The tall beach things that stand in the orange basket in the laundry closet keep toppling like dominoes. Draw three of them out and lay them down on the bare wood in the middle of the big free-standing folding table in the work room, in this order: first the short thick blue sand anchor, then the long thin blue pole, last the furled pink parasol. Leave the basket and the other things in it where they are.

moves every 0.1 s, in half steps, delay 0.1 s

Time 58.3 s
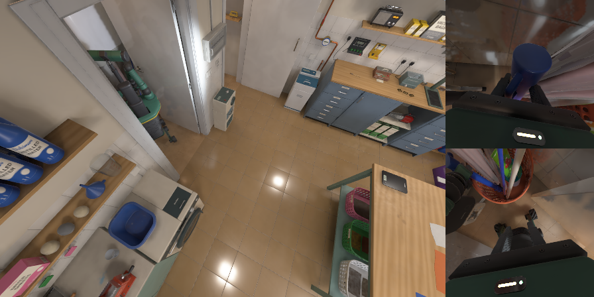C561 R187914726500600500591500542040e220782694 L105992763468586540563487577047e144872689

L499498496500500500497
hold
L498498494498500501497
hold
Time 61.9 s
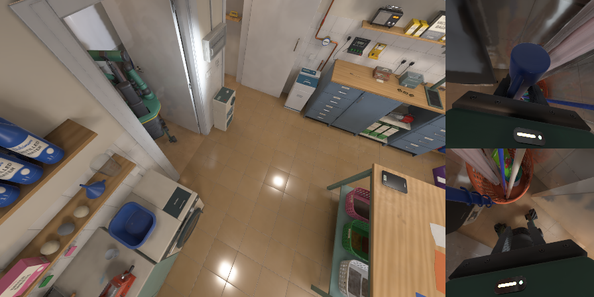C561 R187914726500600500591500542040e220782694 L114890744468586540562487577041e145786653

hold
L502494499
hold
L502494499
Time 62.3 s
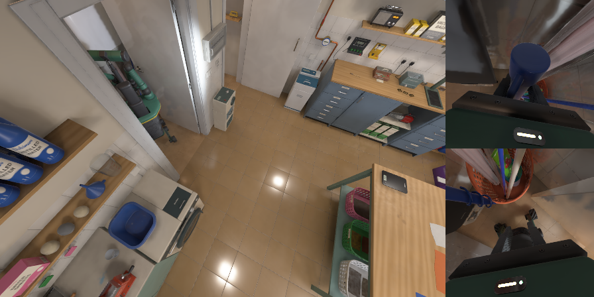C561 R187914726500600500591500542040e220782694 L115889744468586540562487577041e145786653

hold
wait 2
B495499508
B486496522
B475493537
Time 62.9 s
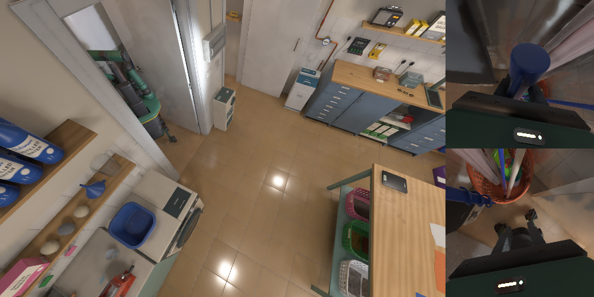C561 R186914725500600500590500543040e220782693 L114889743468586539561487578041e145786651

B467491549
B461489560
B456486567
B454485571
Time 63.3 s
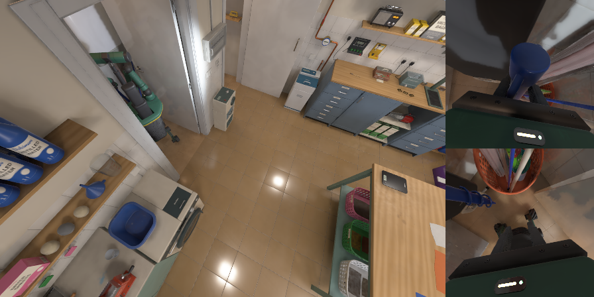C561 R184914708500600500582500558040e224782682 L110889714462586534547487587041e159786626

B455486570
B457487566
B462488559
B469491548
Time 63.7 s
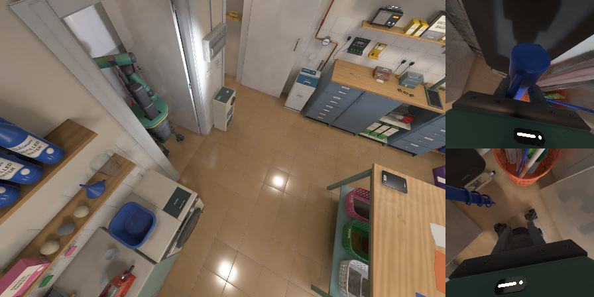C561 R186914690500600500570500572040e228782673 L112889682456586526531487594041e173786607

B478494535
B487497520
hold
hold
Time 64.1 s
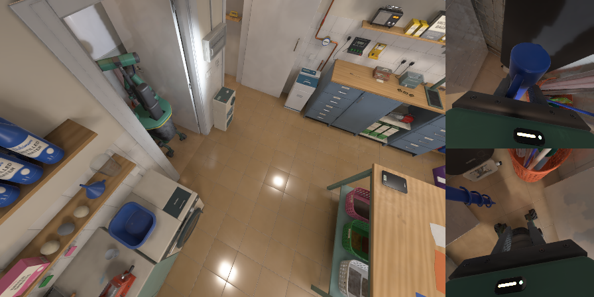C561 R189914680500600500561500579040e232782667 L116889664453586521520487597041e184786596

hold
hold
hold
R486508534505514504500 L484484472502490503500
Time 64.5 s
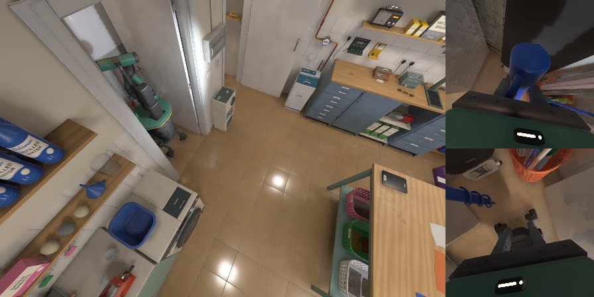C561 R188914680500600500561500579040e232782667 L116889664454586521520487597041e184786596

R470518569511528507500 L463472445505482506500
R465522585512534509500 L453466430505478509500
R465522585513534510500 L453466430503476508500
R464522588514534512500 L455464431503476508500
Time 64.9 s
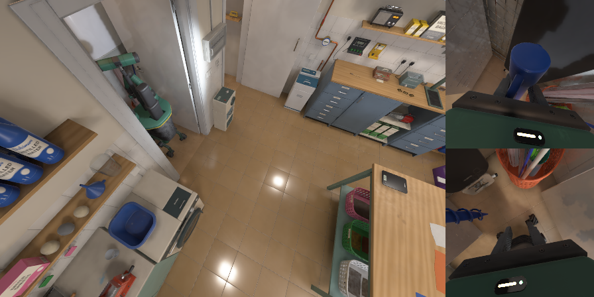C561 R183918691497600505573498569040e227785669 L109885655448583518511485598041e187784593

R464522588514536512500 L455466431505476509500
R464522588513536510500 L455466429505476509500
R466522587513534510500 L456466430505476509500
R466522587515534509500 L455464431505476509500
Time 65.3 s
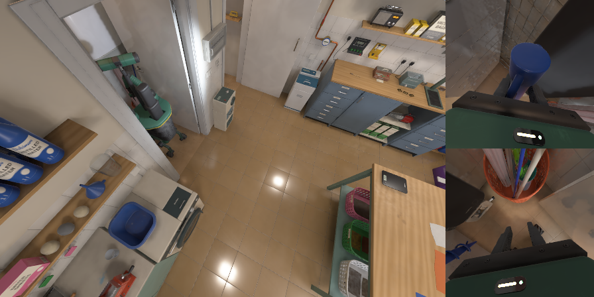C561 R176923709493599515588499548040e218792672 L100879640441580512495482598041e191781590

R467520588516536511500 L458468436503478508500
R466520587514534512500 L473478458504486505500
R466520587514534512500 L492488483
R466522590513534510500
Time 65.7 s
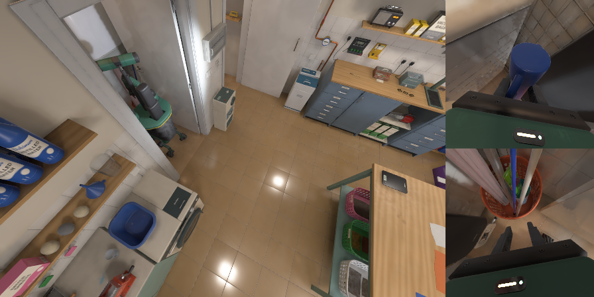C561 R168928727492596526597501526040e209801674 L091874628436576505482478596041e192781588

R467522588513534510500
R470526589513532510500
R473530586512528509500
R481538580509520505500
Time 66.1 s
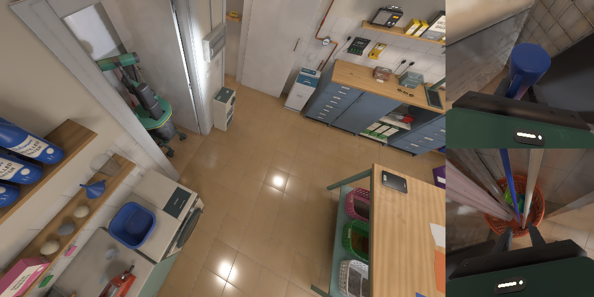C561 R161933745493593536600506502040e200814677 L091873628435576505481478596041e192780588

R491544573506512505500
R497548568
R501544560
R501528537
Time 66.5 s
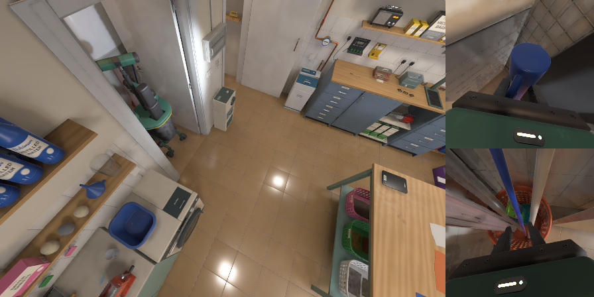C561 R159944762495591541599509492040e196831688 L091873628435576505481478596041e192780588

hold
hold
hold
hold
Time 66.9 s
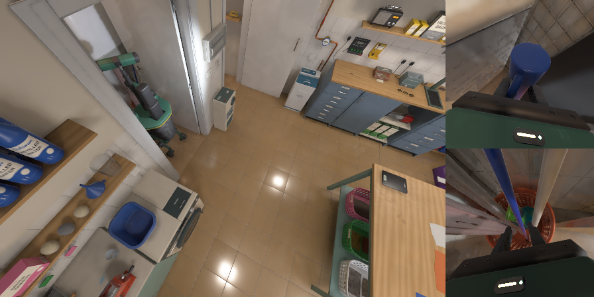C561 R158947765494591541599509493040e196833689 L091873628435576505481478596041e192780588

hold
hold
R500494500 L502498499
hold
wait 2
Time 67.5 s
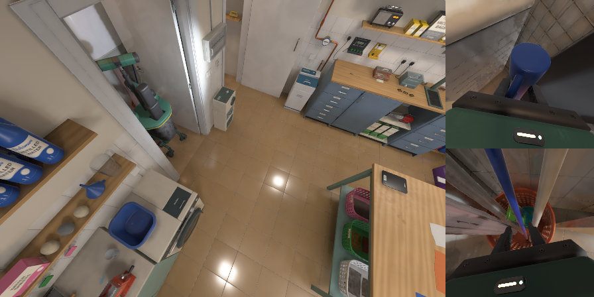C561 R158947765494591541599510493040e196833689 L091874628435576505481478596041e192781588

R502508519
R504520538499500498500
R506524544
R503520540
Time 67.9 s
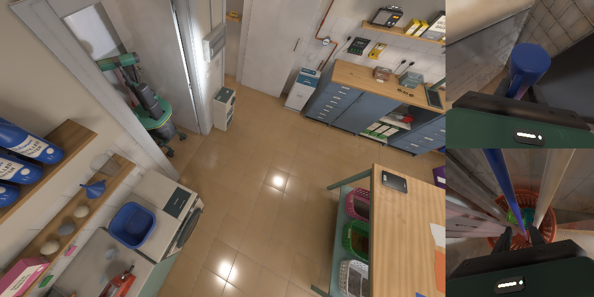C561 R158949770495591540599509493040e197838694 L091874628435576505481478596041e192781588

R504512535
R503506530
R504504528
R502504526
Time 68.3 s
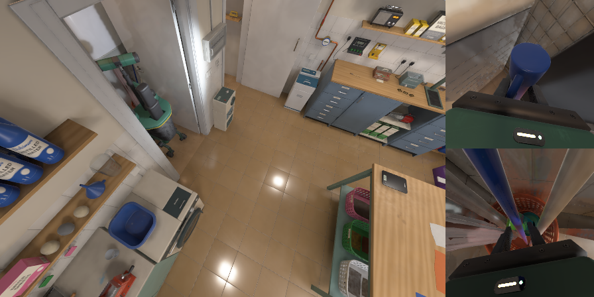C561 R159952777495591540599508493040e199842698 L091873628435576505481478596041e192780588

R502502516
hold
hold
R500496497500500500490
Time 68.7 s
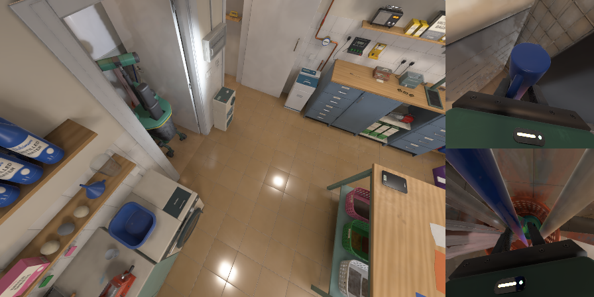C561 R159954780495591540599509493040e200845701 L091873628435576505481478596041e192780588

hold
hold
hold
R502496499500500500470
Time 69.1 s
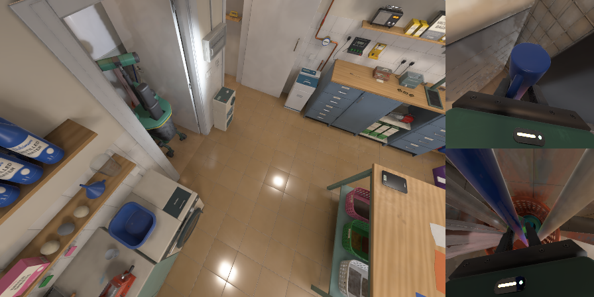C561 R159954780495591540599508493030e200845701 L091873628435576505481478596041e192781588

hold
hold
hold
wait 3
Re511496517
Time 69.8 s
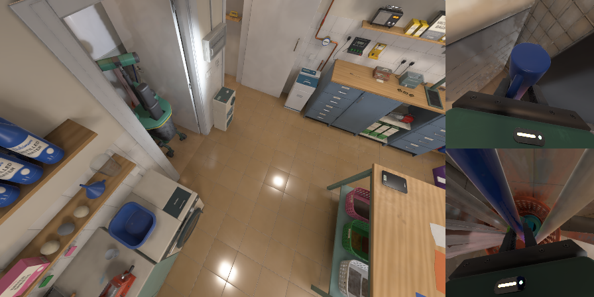C561 R159954780495591540599509493019e200845701 L091874628435576505481478596041e192781588

Re519490528
Re520492530
Re523494533
Re524496534
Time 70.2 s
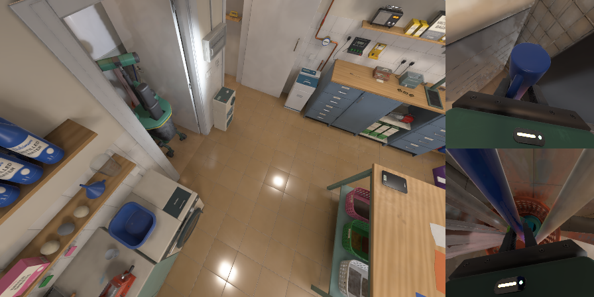C561 R159954780495591541599509492019e202843705 L091874628435576505481478596041e192781588

Re526498533
Re528498534
Re528504536
Re531506537
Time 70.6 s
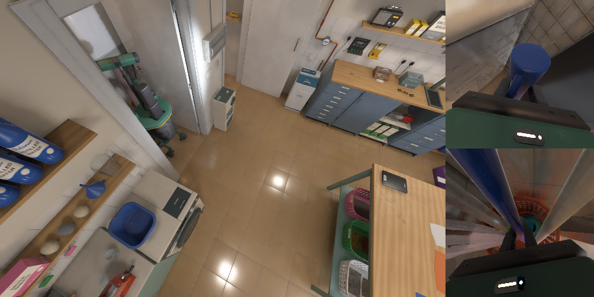C561 R159954780495591541599509492019e207841711 L091874628435576505481478596041e192781588

Re532510538
R499492496e526504528
R495484486502500499500e510496510
R490476475504500499500e493480488
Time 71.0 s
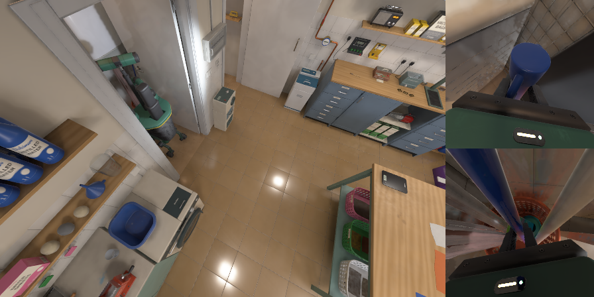C561 R159953780496591541599508493019e212842717 L091873628435576505481478596041e192780588

R489472463506500498500
R493470452508500497500
R494474436513500497500
R497476424516500498500
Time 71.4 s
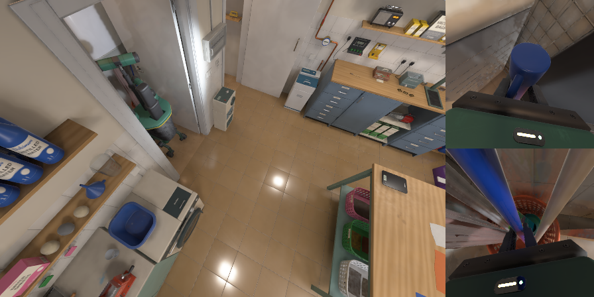C561 R157949774496589545599508493019e209835712 L091873628435576505481478596041e192780588

R501478416515498496500
R506480417515498496500
R512484417516496498500
R516482419517494499500e473484400
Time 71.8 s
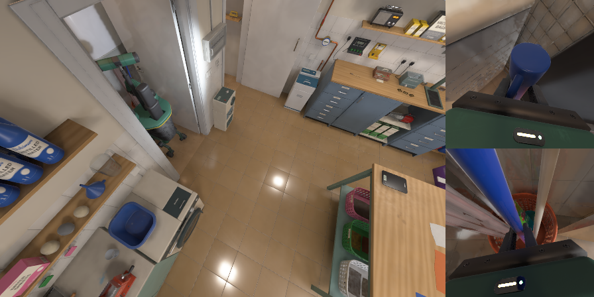C561 R156946758495583556599510495019e200827692 L091874628435576505481478596041e192780588

R516472422516492501500e482482395
R515452435513492500500e496470407
R509418460509494498500
R505394481506496498500
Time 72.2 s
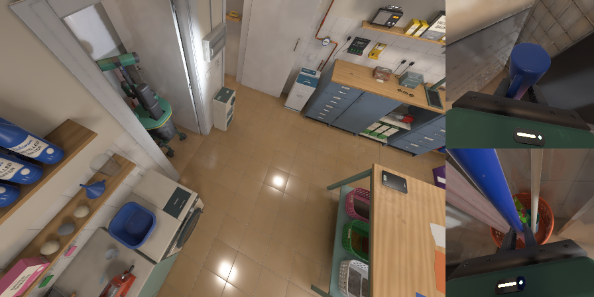C561 R159940743490575565599512502019e195822669 L091874628435576505481478596041e192780588

R501382492503498500500
R501380494501498502500
R502380496503496500500
R502380496504496502500
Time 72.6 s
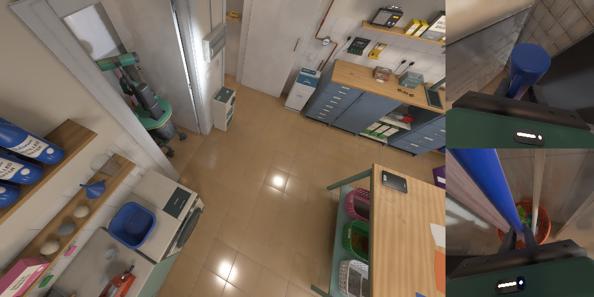C561 R159918739490574567599509505019e205804667 L091874628435576505481478596041e192780588

R504378495504496502500
R505378494503496500500
R506380495503498500500
R508378497504498502500
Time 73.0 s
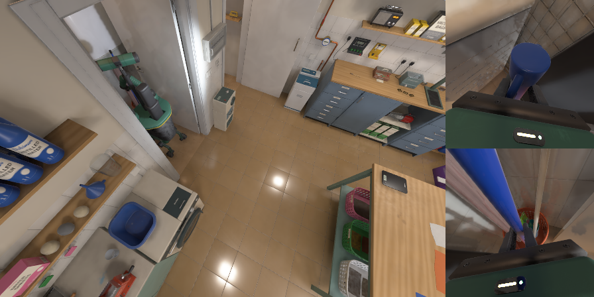C561 R160894737488573567599508509019e220790668 L091874628435576505481478596041e192780588

R506378495504496502500
R508378494503496500500
R508378494503496500500
R508384484503494500500
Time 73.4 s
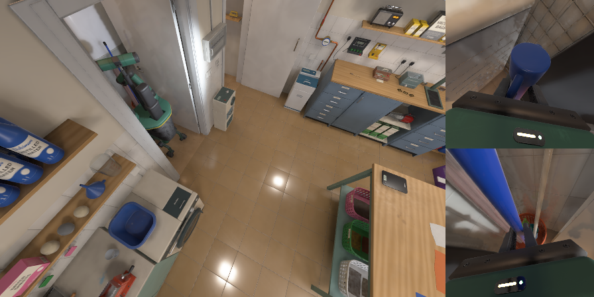C561 R161870736487572568599507512019e234781667 L091874628435576505481478596041e192780588

R509394463502490496500
R509416450499488493500
R504452466
hold
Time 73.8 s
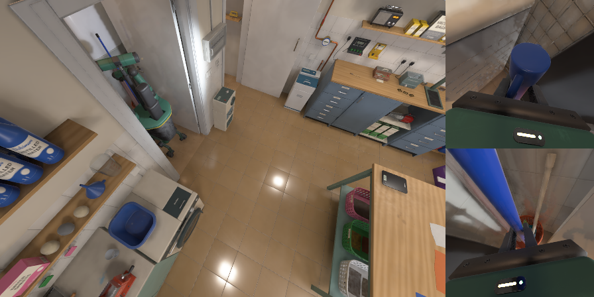C561 R163850730486573567598503518019e246777666 L091873628435576505481478596041e192780588

hold
hold
hold
B498500500
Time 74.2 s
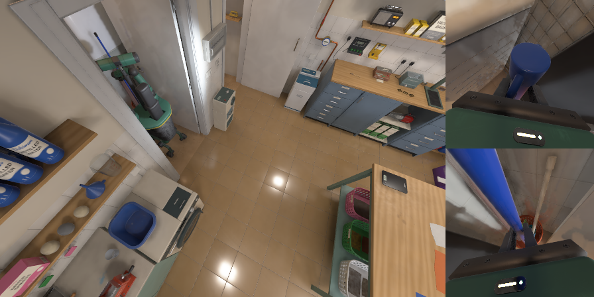C561 R163848728485573567598503519019e247776665 L091874628435576505481478596041e192780588

R503496498 B494500500
B490500500
B485501500
B481501500
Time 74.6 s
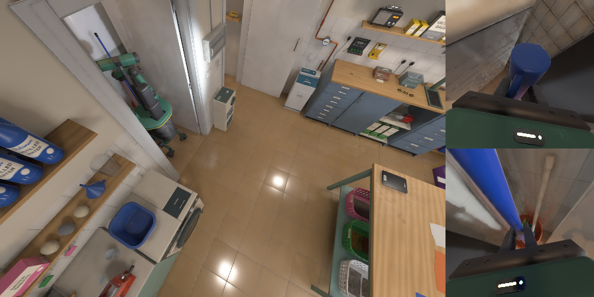C561 R165848727485573567598503519019e249776664 L093874627435576505481478596041e194780587

B476501500
B471501500
R504494499 B467501499
B463501499
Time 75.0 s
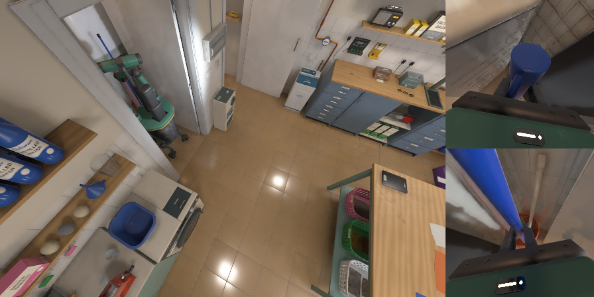C561 R173848722485573567598503519019e258776659 L102874622435576505481478596041e203780582

B459502500
B456502500
B452502499
B448502499
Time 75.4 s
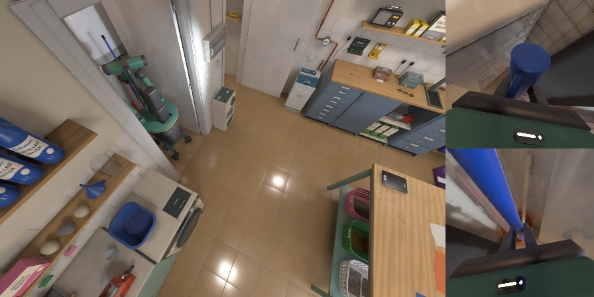C561 R191848712485573567598503519019e278776648 L119874612435576505482478596041e222780571

B445502499
B442502499
B439502500
B436502500
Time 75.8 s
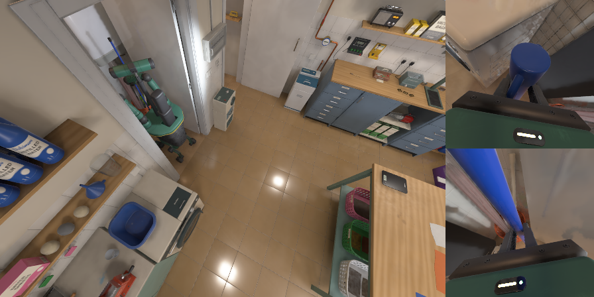C561 R213848700485573567598503518019e300776635 L141874600435576505482478596041e244780558

B434503499
B432503499
B430502499
B429502499
